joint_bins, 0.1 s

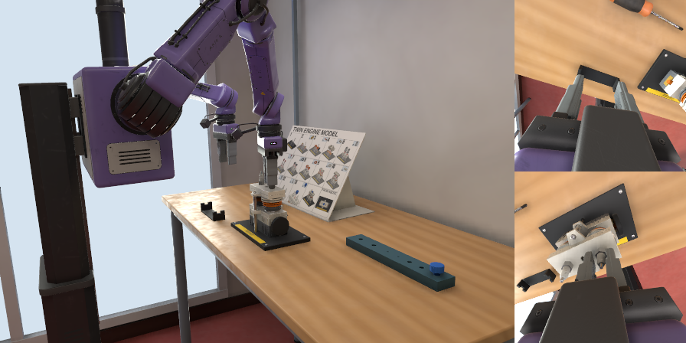R joints 141 3 36 111 -23 -50 83, 424 -51 166, 0 0 -100, -25 -97 0, 20. L joints 126 64 50 123 -54 -91 89, 422 259 181, 0 0 -100, 16 -99 0, 50. Torso joints 797. Base. Camera -106 -1069 416, 43 88 -19, 90 -44 -4

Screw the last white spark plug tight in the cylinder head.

122 135 135 128 118 120 95 56 128 128 128 128 128 128 128 136 128 128 128 128
